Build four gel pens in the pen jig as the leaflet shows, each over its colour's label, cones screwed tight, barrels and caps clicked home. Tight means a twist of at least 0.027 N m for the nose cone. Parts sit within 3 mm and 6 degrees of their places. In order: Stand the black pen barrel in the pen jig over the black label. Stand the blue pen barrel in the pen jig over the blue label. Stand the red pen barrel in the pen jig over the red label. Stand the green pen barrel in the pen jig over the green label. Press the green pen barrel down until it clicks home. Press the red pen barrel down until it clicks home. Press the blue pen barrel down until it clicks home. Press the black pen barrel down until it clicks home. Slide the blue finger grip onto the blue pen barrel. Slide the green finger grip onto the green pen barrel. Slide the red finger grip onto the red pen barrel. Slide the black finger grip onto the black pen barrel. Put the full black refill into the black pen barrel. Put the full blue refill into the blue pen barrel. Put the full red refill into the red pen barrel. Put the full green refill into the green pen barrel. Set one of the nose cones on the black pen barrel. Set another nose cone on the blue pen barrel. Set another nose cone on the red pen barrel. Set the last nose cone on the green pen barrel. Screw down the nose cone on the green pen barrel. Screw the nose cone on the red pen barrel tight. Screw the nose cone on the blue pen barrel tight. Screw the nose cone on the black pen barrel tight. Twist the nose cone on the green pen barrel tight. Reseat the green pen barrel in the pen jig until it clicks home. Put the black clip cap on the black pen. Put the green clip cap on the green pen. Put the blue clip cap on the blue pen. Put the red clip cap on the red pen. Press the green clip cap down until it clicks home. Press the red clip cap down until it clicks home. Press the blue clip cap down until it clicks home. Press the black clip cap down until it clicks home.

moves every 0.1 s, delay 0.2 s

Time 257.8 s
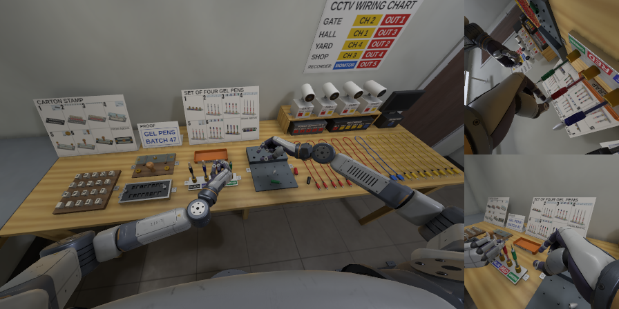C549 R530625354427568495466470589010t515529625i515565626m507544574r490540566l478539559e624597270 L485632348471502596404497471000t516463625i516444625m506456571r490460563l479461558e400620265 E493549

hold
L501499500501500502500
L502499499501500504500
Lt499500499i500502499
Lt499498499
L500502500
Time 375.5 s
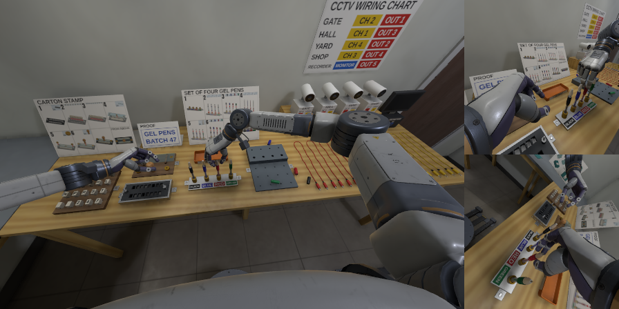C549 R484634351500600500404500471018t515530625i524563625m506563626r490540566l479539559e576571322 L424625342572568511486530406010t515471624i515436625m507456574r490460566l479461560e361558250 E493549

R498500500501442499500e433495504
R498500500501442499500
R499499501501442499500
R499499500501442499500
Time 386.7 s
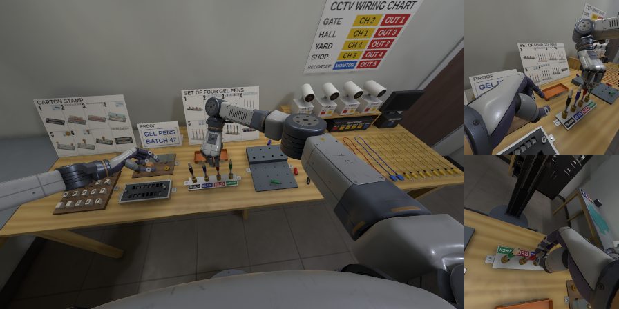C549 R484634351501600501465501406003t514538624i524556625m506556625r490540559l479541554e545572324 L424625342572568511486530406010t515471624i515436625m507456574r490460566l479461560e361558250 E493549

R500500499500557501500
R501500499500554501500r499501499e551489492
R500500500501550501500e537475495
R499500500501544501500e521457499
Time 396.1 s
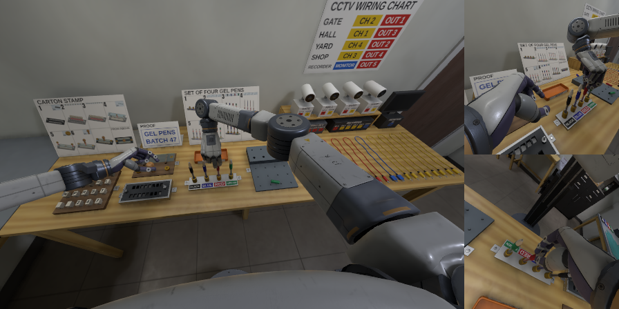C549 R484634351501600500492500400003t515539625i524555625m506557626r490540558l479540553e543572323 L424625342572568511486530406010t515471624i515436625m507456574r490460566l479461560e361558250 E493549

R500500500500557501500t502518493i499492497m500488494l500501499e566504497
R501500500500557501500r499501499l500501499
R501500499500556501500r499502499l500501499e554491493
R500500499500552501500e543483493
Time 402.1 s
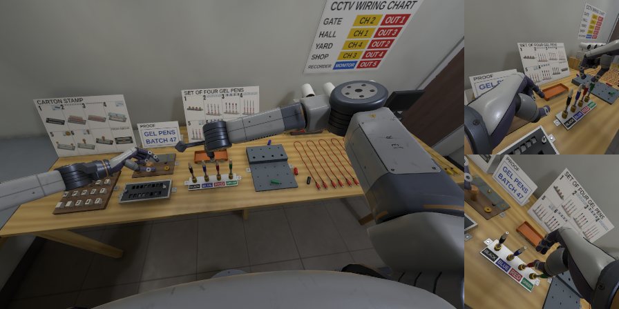C549 R479624350500600500468500595019t515530624i523563626m507564625r490541566l478539560e568553324 L424625342572568511486530406010t515471624i515436625m507456574r490460566l479461560e361558249 E493549

R498498500500480500500
R499500500500480500500
R498501500500480500500
R498500501500480501500
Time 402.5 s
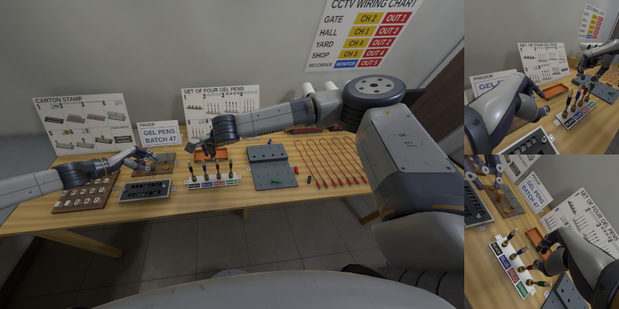C549 R478622350500600500442500581019t515530624i523563626m507564625r490541566l478539560e573550323 L424623342572568511486530406010t515471624i515436625m507456574r490460566l479461560e361557249 E493549

R498500500500480501500e504496499
R498500500500480500500
R498500500500480500500
R498501500500480500500
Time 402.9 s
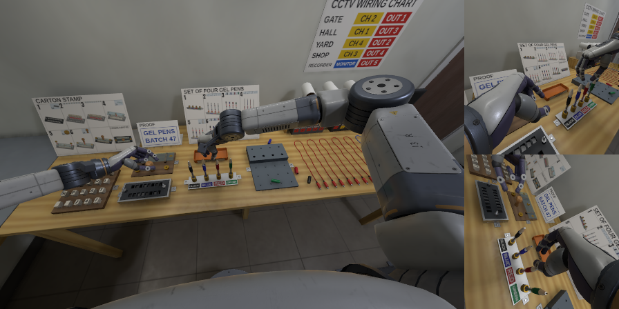C549 R477622350500600500421500562019t515530624i523563626m507564625r490541566l478539560e575550323 L424623342572568511486530406010t515471624i515436625m507456574r490460566l479461560e361557249 E493549

R499500500500481500500
R499499500500488500500
hold
R500500500
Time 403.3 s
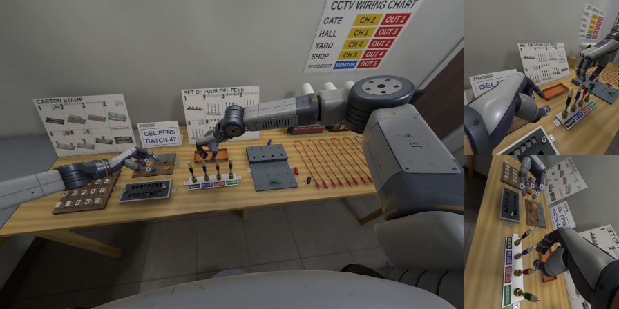C549 R476623350500600500407500538019t515530624i523563626m507564625r490541566l478539560e576550323 L424624342572568511486530406010t515471624i515436625m507456574r490460566l479461560e361558249 E493549

hold
hold
R499500500500492500500
R499500500500484500500
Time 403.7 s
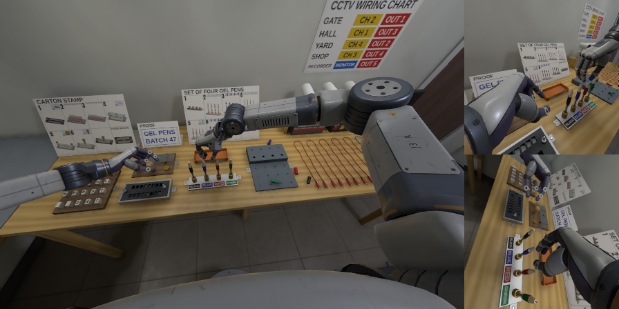C549 R476623350500600500406500534019t515530624i523563626m507564625r490541566l478539560e576551323 L424624342572568511486530406010t515471624i515436625m507456574r490460566l479461560e361557249 E493549

R498500500499479500500
R498500500499479500500
R498500500500480500500
R498500500501480500500
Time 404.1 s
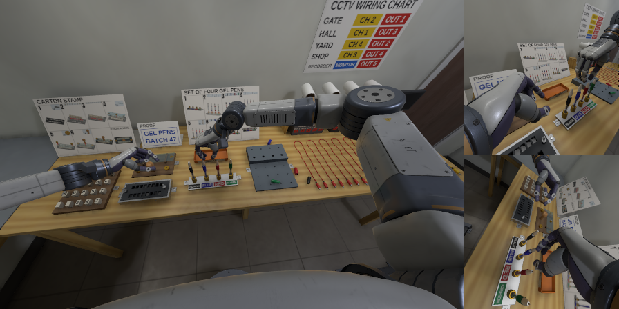C549 R476623350500600500400500510019t515530624i523563626m507564625r490541566l478539560e575557323 L424624342572568511486530406010t515471624i515436625m507456574r490460566l479461560e361557249 E493549

R498500500500480500500
R498500500500480500500
R498500500500480500500e486508502
R498501499500480500500
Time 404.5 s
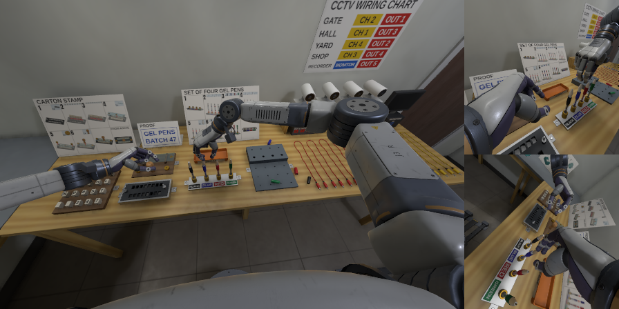C549 R475623350500600500402500482019t515530624i523563626m507564625r490541566l478539560e571563324 L424624342572568511486530406010t515471624i515436625m507456574r490460566l479461560e361557249 E493549

R498500500500480500500
R498500500500480500500
R498500500500480500500
R498500500500480500500
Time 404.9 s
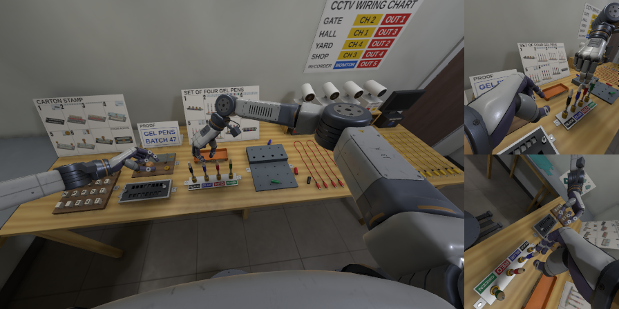C549 R474623350500600500411500455019t515530624i523563626m507564625r490541566l478539560e565566325 L424624342572568511486530406010t515471624i515436625m507456574r490460566l479461560e361558249 E493549

R497500500500479500500
R497500500500480499500e474499501
R497500500500480499500
R497500500500480499500
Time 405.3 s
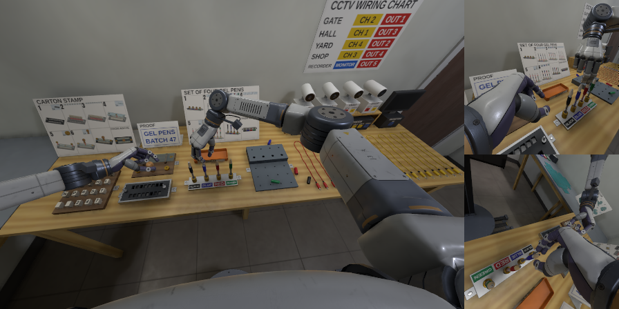C549 R473623350499600500428499431019t515530624i523563626m507564625r490541566l478539560e555568325 L424624342572568511486530406010t515471624i515436625m507456574r490460566l479461560e361557249 E493549

R496500499500480500500
R496500499500480500500
R496500500500480500500
R496501500500480500500
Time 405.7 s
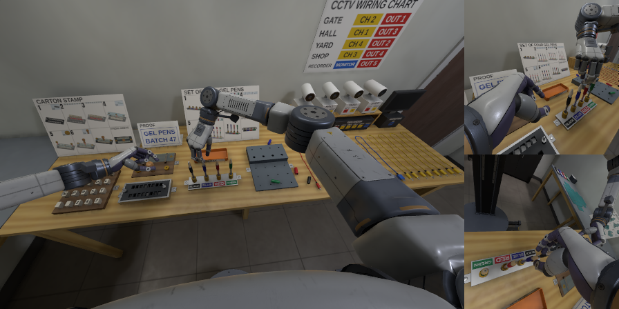C549 R472623349500600500447499415019t515530624i523563626m507564625r490541566l478539560e547567325 L424624342572568511486530406010t515471624i515436625m507456574r490460566l479461560e361557249 E493549

R496500500501480500500
R496500499501481499500
R497500500500485499500
R498500500500489499500
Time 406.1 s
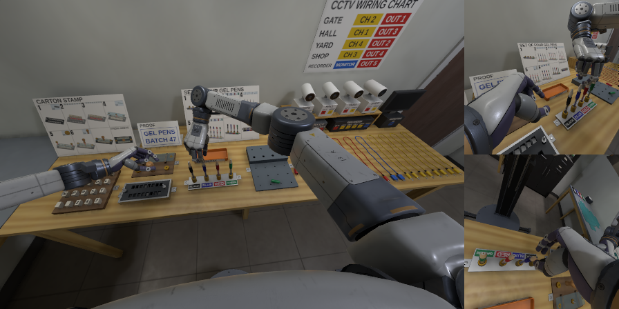C549 R470623349499600500476500403019t515530624i523563626m507564625r490541566l478539560e532567322 L424624342572568511486530406010t515471624i515436625m507456574r490460566l479461560e361557249 E493549

hold
R500500500500498500500
hold
hold
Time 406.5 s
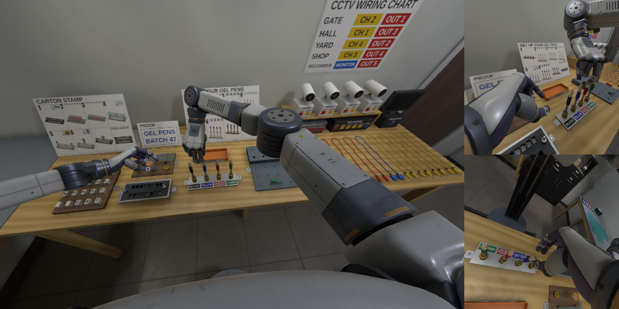C549 R470623349500600500486500401019t515530624i523563626m507564625r490541566l478539560e527566320 L424624342572568511486530406010t515471624i515436625m507456574r490460566l479461560e361557249 E493549

hold
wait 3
R499501500502505497500t500499501i500501500m500501500e504495501
R498502500504511494500
R497501500505515492500t500499500
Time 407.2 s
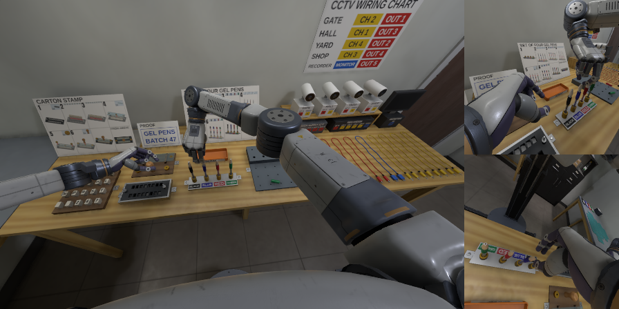C549 R470623349500600500486500401019t515530624i523563626m507564625r490541566l478539560e527567320 L424624342572568511486530406010t515471624i515436625m507456574r490460566l479461560e361557249 E493549

R498501500505515492500
R499504501504513493500
R499509501502509495500
R500514501501505498500
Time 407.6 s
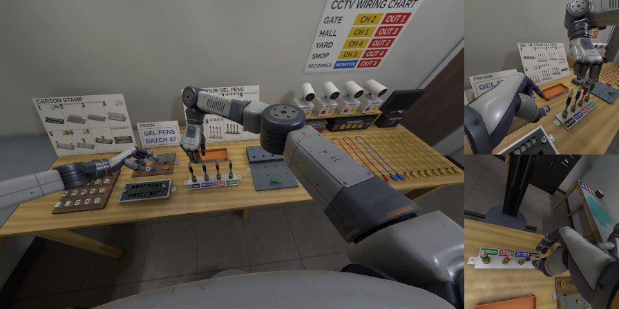C549 R469623350510599505469508405021t515529625i523564626m507565625r490541566l478539560e529564321 L424624342572568511486530406010t515471624i515436625m507456574r490460566l479461560e361557249 E493549

R502516501
R503515501
R502512501
R501507500
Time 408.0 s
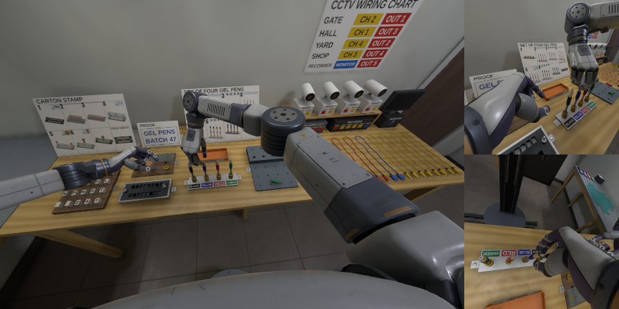C549 R470628350515599506461511409021t515528624i523564626m507565625r490541566l478539560e530567321 L424624342572568511486530406010t515471624i515436625m507456574r490460566l479461560e361557249 E493549

R500503500
hold
hold
hold
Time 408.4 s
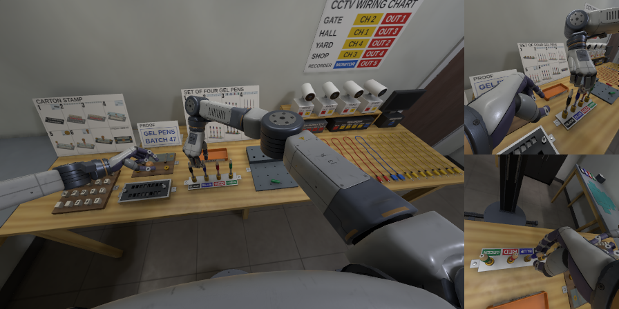C549 R470631350515599506461511409021t515528624i523564626m507565625r490541566l478539560e529569321 L424624342572568511486530406010t515471624i515436625m507456574r490460566l479461560e361557249 E493549

Rt500505500i500494500m500494500
hold
Rt500505500i500493500m500494500
Rt500505500i500493500m500494500
Rt500504500i500498499m500499499
Rt500505500m500500499
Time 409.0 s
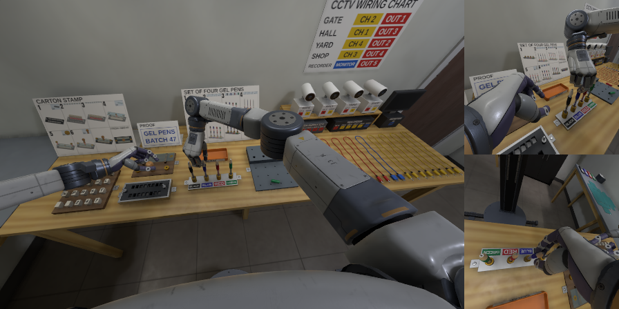C549 R470631350515599506461511409010t515534624i524558626m507559626r490541566l478539560e530569321 L424624342572568511486530406010t515471624i515436625m507456574r490460566l479461560e361557249 E493549

Rt500505500
Rt500501499i500497499m500498499
Rt500503499i499495499m499496499r500500498l501500498
Rr500500497
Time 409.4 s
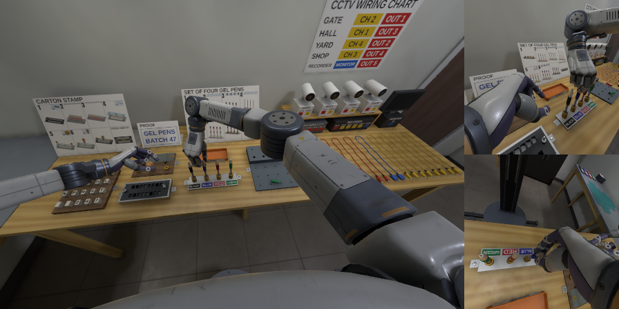C549 R470631350515599506461511409006t515538625i524558626m507560626r490541566l478539560e530569321 L424624342572568511486530406010t515471624i515436625m507456574r490460566l479461560e361557249 E493549

Rm500496499r500500497l501500497
Rt501504499r500500497
Rl500501498
Rr500501498
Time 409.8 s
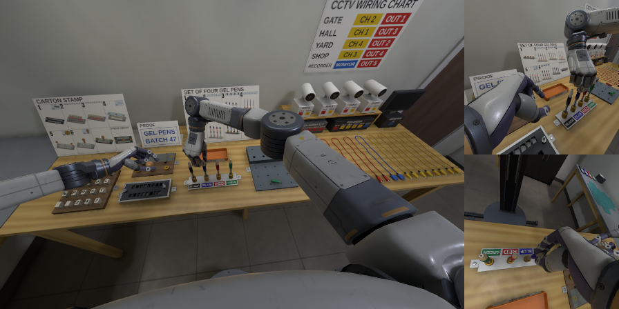C549 R470631350515599506461511409005t515538625i524556626m506558626r490541563l479539557e530569321 L424624342572568511486530406010t515471624i515436625m507456574r490460566l479461560e361557249 E493549

hold
hold
R500497501
R500494501
R500494500
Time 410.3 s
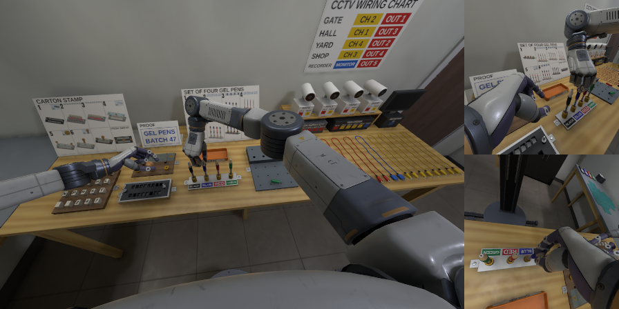C549 R470631350515599506461511409005t515538625i524556626m506558626r490541561l479540555e530569321 L424624342572568511486530406010t515471624i515436625m507456574r490460566l479461560e361557249 E493549

hold
hold
hold
hold
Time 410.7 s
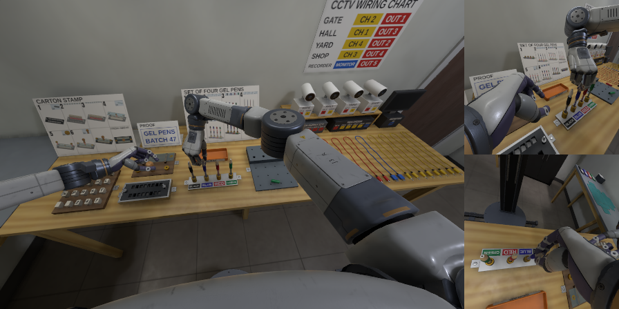C549 R470629350515599506461512409005t515538625i524556626m507558626r490541561l479540555e530568321 L424624342572568511486530406010t515471624i515436625m507456574r490460566l479461560e361557249 E493549

R500502500497500503500
R501503499493500505500t499504498
R501504499491500507500
R500504499492499507500
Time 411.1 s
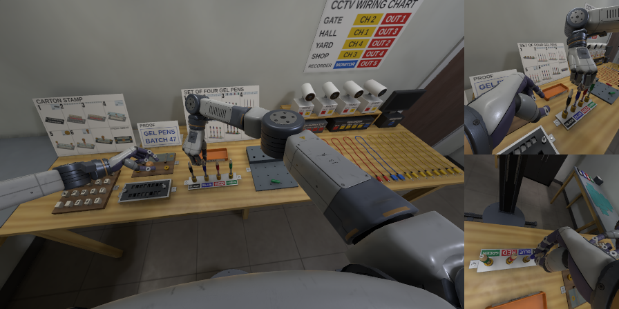C549 R470630350512599503461508408005t515538625i524556626m507558626r490541561l479540555e530568321 L424624342572568511486530406010t515471624i515436625m507456574r490460566l479461560e361557249 E493549

R500503499495500505500
R500501499
R500501500500500500500
R500503500
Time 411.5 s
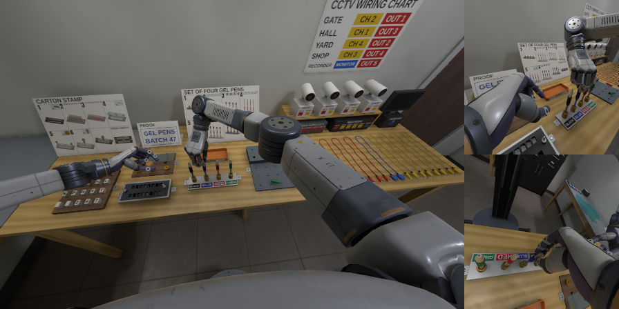C549 R470631349504600494461496408005t514537624i523556625m507558626r490541561l479540555e529572320 L424624342572568511486530406010t515471624i515436625m507456574r490460566l479461560e361557249 E493549

R500504500
R500503500
R500503500
hold
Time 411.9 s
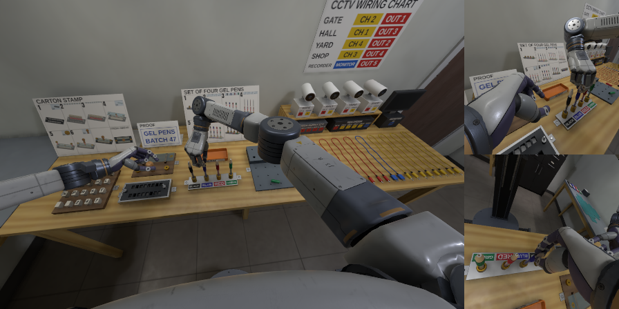C549 R470632349505600494461496408004t514537624i523555625m507558626r490541561l479540555e528572320 L424624342572568511486530406010t515471624i515436625m507456574r490460566l479461560e361557249 E493549

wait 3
R500499500e499496499
R501496500
R500496500
Rt501504499
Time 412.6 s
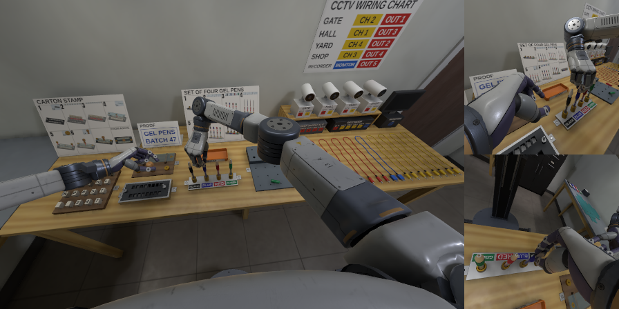C549 R470633349505600494461497408004t514537624i523555625m507558626r490541561l479540555e528573320 L424625342572568511487530406010t515471624i515436625m507456574r490460566l479461560e361558249 E493549

hold
hold
hold
R501500500499500501500
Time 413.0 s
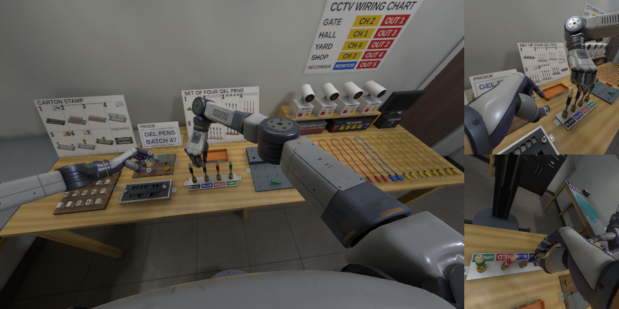C549 R470632349505600494461497408004t515537624i523555625m507558626r490541561l479540555e528572320 L424625342572568511486530406010t515471624i515436625m507456574r490460566l479461560e361558250 E493549

R502500500498500502500
hold
R500501500
R499502500
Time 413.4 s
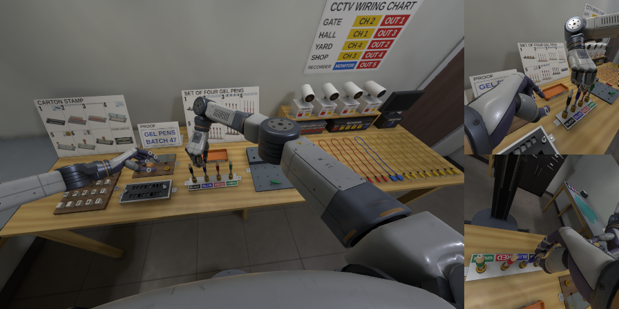C549 R470632349503600493461494408005t515537624i523555625m507558626r490541561l479540555e529573320 L424625342572568511486530406010t515471624i515436625m507456574r490460566l479461560e361558250 E493549

R500503500
R500503500
R500503500
R500502500
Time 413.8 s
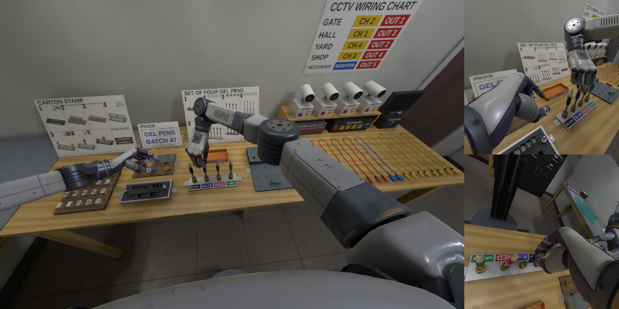C549 R470633349503600492461494408005t515537624i523555625m507558626r490541561l479540555e528573320 L424625342572568511486530406010t515471624i515436625m507456574r490460566l479461560e361558250 E493549

hold
hold
R500500500
hold
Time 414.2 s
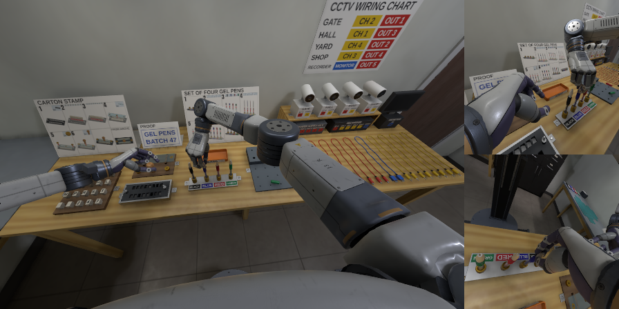C549 R470634349503600493461494408005t515537624i523555625m507558626r490541561l479540555e528574319 L424625342572568511486530406010t515471624i515436625m507456574r490460566l479461560e361558250 E493549

hold
Rt500502500i500499500m500498499
Rt500501500i500501500m500499500
Rt500498500i500502500m500502500
Rt500496500i500504500m500505500
Rt500492500i500509500m500508500r500500501l500500501
Rt500494500i500507500m500506500r500499503l500499502
Rm500502500l500499503
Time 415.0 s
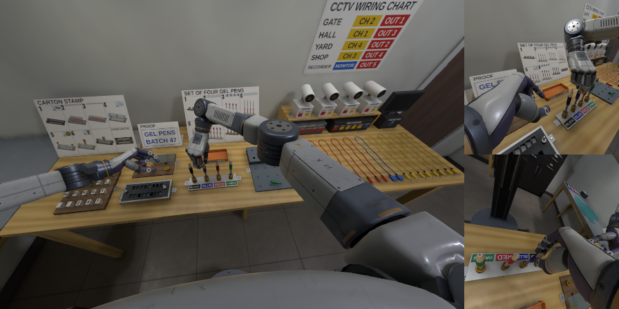C549 R470634349503600493461494408011t514534624i524559626m507561626r490541561l479540555e528574320 L424625342572568511486530406010t515471624i515436625m507456574r490460566l479461560e361558250 E493549

Rr500499503
Rr500500502
Rr500500502l501500501
hold
hold
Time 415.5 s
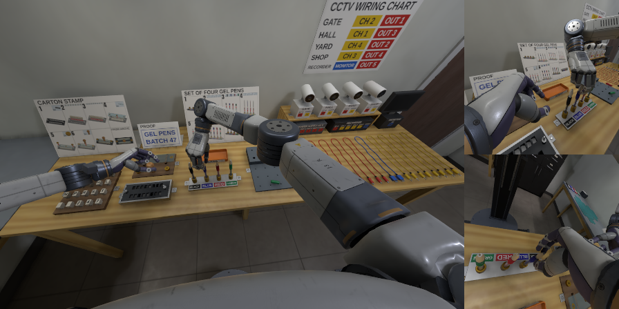C549 R470634349503600493461494408021t515529624i524565626m507565626r490540566l479539559e528574320 L424625342572568511486530406010t515471624i515436625m507456574r490460566l479461560e361558250 E493549

R500485500t500501500i500499500m500499500
R500472500500499500500
R500471500501496501500
R500483500502491501500
R500493500504487502500
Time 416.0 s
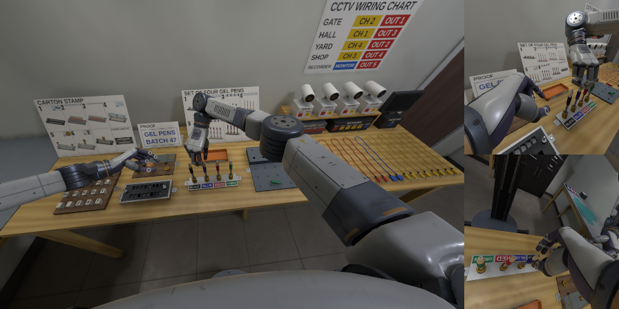C549 R470627349503600493462494408019t515530624i524564626m507564626r490540566l479539559e530571321 L424625342572568511486530406010t515471624i515436625m507456574r490460566l479461560e361558250 E493549

R499498500504485502500
R500500500503487502500
R500500500502490501500
R500500500502495501500
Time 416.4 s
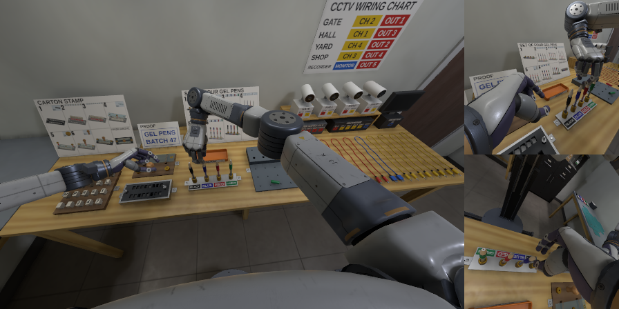C549 R470624349501600498479498402019t515530624i524564626m507564626r490540566l479539559e528568320 L424625342572568511486530406010t515471624i515436625m507456574r490460566l479461560e361558250 E493549

hold
R500500501500500500500
hold
hold
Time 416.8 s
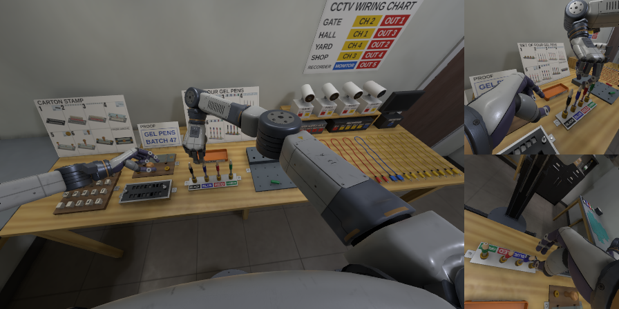C549 R470624350500600500486500401019t515530624i524564626m507564626r490540566l479539559e527568320 L424625342572568511486530406010t515471624i515436625m507456574r490460566l479461560e361558250 E493549

hold
hold
R501510500
R500518500
R500521500
